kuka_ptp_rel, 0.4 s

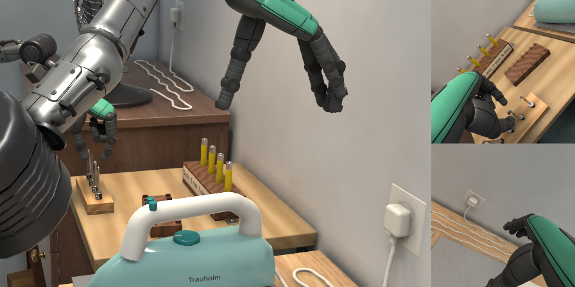R joints 107 36 -58 88 -116 100 -138, 596 -156 1141, 0 0 -100, 100 0 0, 96, tips 15 -12 123, 21 106 124, 4 106 125, -13 107 122, -28 104 102. L joints 136 111 -120 128 79 -63 9, 421 378 901, 0 -3 -100, -98 21 0, 11, tips 15 -28 125, 15 -64 126, 6 -44 74, -10 -40 66, -21 -39 59. Torso joints 190. Base. Camera 369 -830 1311, 22 93 -30, 97 -22 4

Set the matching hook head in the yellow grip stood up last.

L: PTP_REL {A1 -0.61, A2 0.45, A3 -4.13, A4 -0.25, A5 -3.51, A6 3.49, A7 0.21}
L: GRIP(11.4)
